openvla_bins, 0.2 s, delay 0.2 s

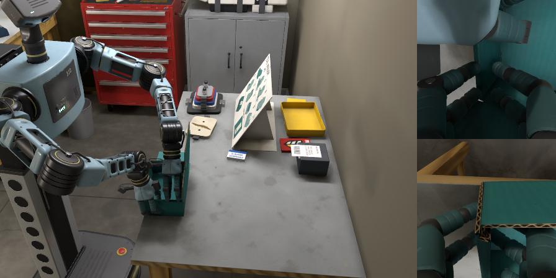R -189 248 1390, 24 81 54, 5 -57 82, 3, tips 18 -11 127, 19 8 127, -19 9 127, -19 -10 127. L -121 198 1370, 3 99 11, 6 -12 99, 12, tips 18 14 131, 19 -15 131, -19 -14 131, -19 14 131. Base. Camera 1826, -1 -82 -58

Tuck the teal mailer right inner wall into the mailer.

128 128 128 128 128 128 23 128 125 128 128 133 128 128 133 128 128 125 128 128 128 129 128 128 128 0 128 128 128 128 128 128 128 128 128 128 128 128 128 128 128
